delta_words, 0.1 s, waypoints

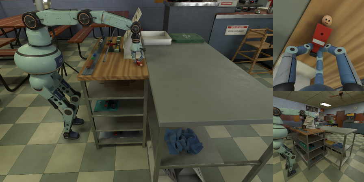R -5 493 1146, 0 100 1, -97 0 -22, 10, tips 0 -23 146, 10 5 142, -1 5 144. Base. Camera 1332, 0 56 83, 100 0 0

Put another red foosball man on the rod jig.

R right 0 tipaway 0 close 10t500520490i484491489m519484483 B500500500
